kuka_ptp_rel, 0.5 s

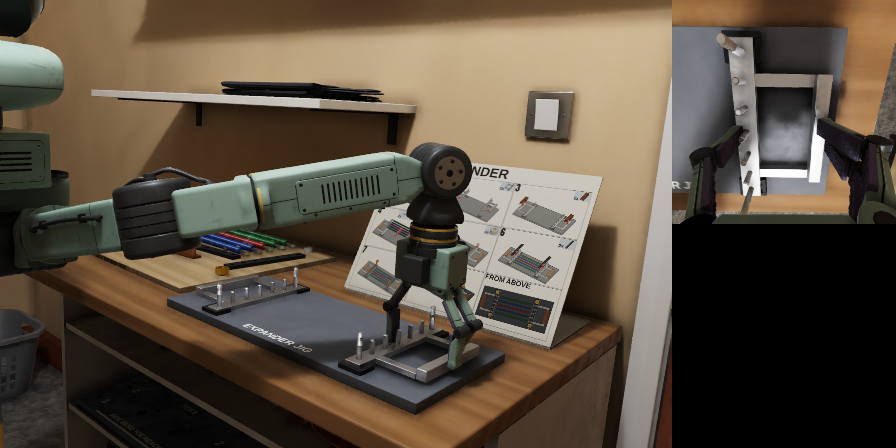R joints 93 104 -86 58 -80 100 -34, 518 -577 37, 2 1 -100, 0 -100 -1, 97. Torso joints 555. Base. Camera -178 -998 354, 75 64 -19, 66 -75 5

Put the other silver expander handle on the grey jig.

PTP_REL {A1 0.12, A2 -0.22, A3 -0.07, A4 0.63, A5 -0.06, A6 -0.28, A7 0.46}
GRIP(91.0)
